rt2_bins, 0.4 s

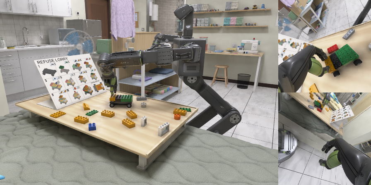R 235 -354 282, 0 0 -100, 64 77 0, 31, tips 15 24 125, 23 70 126, 6 70 125, -10 40 67, -22 39 60. L 510 327 192, 1 1 -100, 8 100 1, 25, tips 15 -27 124, 23 -67 125, 6 -67 125, -10 -40 66, -21 -39 60. Base. Camera 359 1440 529, 0 -96 -29, -100 0 0

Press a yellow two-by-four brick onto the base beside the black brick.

0 128 128 128 128 128 128 173 128 128 128 128 128 128 128 128 128 128 128 128 128 128 128 128 128 124 128 128 128 177 128 128 128 128 128 128 128 128 128 128 128 128 128 128 127 128 128 128
